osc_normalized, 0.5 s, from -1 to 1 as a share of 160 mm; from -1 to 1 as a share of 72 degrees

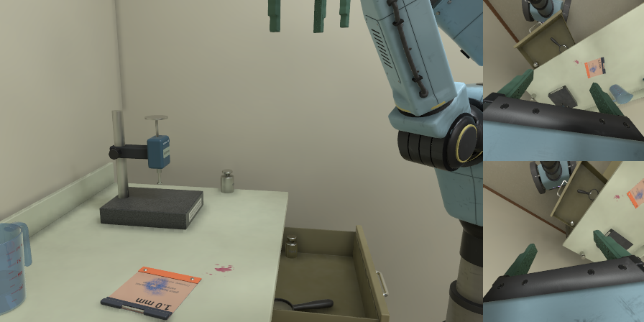R 355 34 696, 0 0 -100, 0 100 0, 110. L 287 313 675, 1 -2 -100, -3 100 -2, 110. Camera -324 891 619, 78 -57 -26, -59 -81 0

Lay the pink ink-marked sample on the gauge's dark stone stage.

[0.000, 0.000, 0.000, 0.000, 0.000, 0.000, -1.00, 0.197, 0.055, -0.170, -0.199, -0.073, 0.185, -1.00]
